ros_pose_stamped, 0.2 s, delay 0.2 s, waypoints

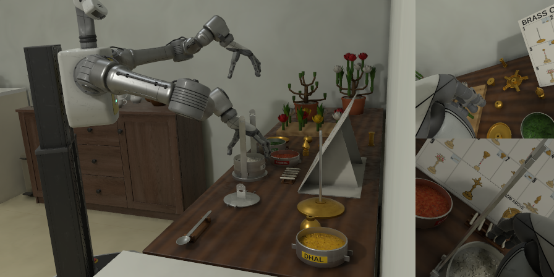R 600 -236 81, 0 1 -100, 84 -54 -1, 104, tips 8 -21 127, 25 124 128, 6 125 128, -12 125 124. L 672 65 341, 0 0 -100, -100 0 0, 104, tips 9 10 133, 25 -112 135, 7 -113 135, -11 -113 131. Base. Camera 230 -1664 531, 15 96 -25, 98 -17 -7
right_pose: {position: {x: 0.6002, y: -0.2356, z: 0.0807}, orientation: {x: -0.877, y: -0.480, z: -0.002, w: 0.006}}
right_gripper: {position: 0.1037}
right_thumb: {thumb_x: 0.0075, thumb_y: -0.0212, thumb_z: 0.1266}
right_index: {index_x: 0.0249, index_y: 0.1239, index_z: 0.1279}
right_middle: {middle_x: 0.0065, middle_y: 0.1247, middle_z: 0.1282}
right_ring: {ring_x: -0.0115, ring_y: 0.1246, ring_z: 0.1243}
left_pose: {position: {x: 0.6715, y: 0.0647, z: 0.3406}, orientation: {x: 0.707, y: -0.707, z: -0.002, w: 0.000}}
left_gripper: {position: 0.1037}
left_thumb: {thumb_x: 0.0088, thumb_y: 0.0099, thumb_z: 0.1331}
left_index: {index_x: 0.0249, index_y: -0.1125, index_z: 0.1348}
left_middle: {middle_x: 0.0065, middle_y: -0.1126, middle_z: 0.1353}
left_ring: {ring_x: -0.0113, ring_y: -0.1132, ring_z: 0.1313}
base: {forward: 0.0000, left: 0.0000, turn_left: 0.000}

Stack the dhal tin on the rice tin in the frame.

right_pose: {position: {x: 0.6008, y: -0.2353, z: 0.1256}, orientation: {x: -0.875, y: -0.484, z: -0.001, w: 0.004}}
right_thumb: {thumb_x: 0.0076, thumb_y: -0.0221, thumb_z: 0.1262}
right_index: {index_x: 0.0250, index_y: 0.1242, index_z: 0.1274}
right_middle: {middle_x: 0.0065, middle_y: 0.1253, middle_z: 0.1279}
right_ring: {ring_x: -0.0114, ring_y: 0.1255, ring_z: 0.1245}
left_pose: {position: {x: 0.6711, y: 0.0646, z: 0.3411}, orientation: {x: 0.707, y: -0.707, z: -0.001, w: 0.000}}
base: {forward: 0.0001, left: -0.0001, turn_left: 0.000}
